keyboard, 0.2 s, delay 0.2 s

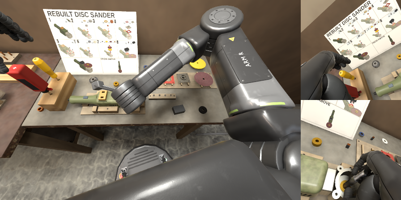R -71 431 263, -16 99 4, 23 0 97, 17, tips 17 24 107, 17 68 108, 6 44 67, -10 41 60, -22 40 54. L -325 174 234, 0 100 0, 12 0 -99, 96, tips 15 12 123, 21 -106 124, 4 -106 125, -13 -107 122, -28 -104 102. Base. Head -17 53. Camera 488, 3 86 50, 100 -4 0

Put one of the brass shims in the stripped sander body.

R> r4 z3 middle 0 0 3 ring 0 0 1 little 0 0 1
